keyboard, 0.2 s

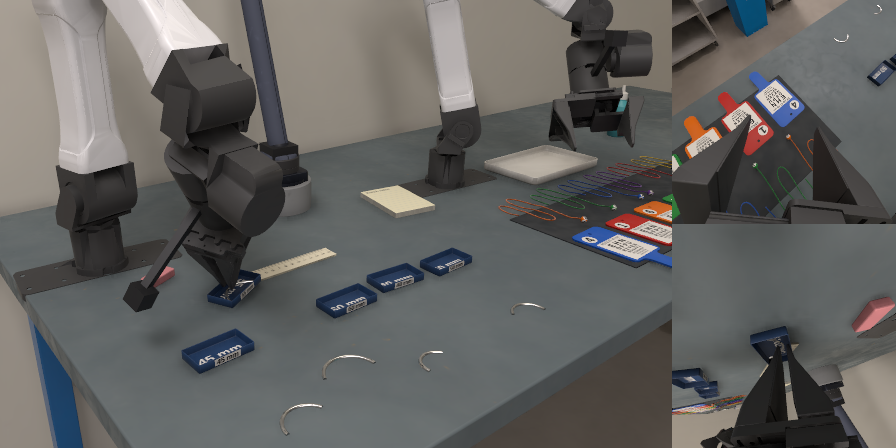R -124 363 688, 15 81 57, -92 -10 39, 8. L 389 252 919, -2 71 -71, -97 14 17, 75. Camera 381, 0 39 92, 100 -1 0

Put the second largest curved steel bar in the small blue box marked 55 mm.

R> r14 x1
